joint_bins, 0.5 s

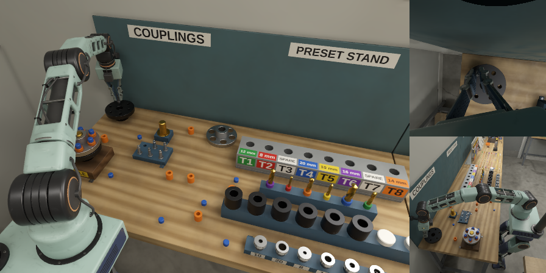R joints -24 65 -6 43 6 60 -1, 718 277 89, 19 8 -98, 35 -94 -1, 10. Torso joints 405. Base. Camera -225 -414 797, 72 21 -66, 28 -96 -1

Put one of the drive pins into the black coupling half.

128 130 128 129 128 126 128 0 128 128 128 128
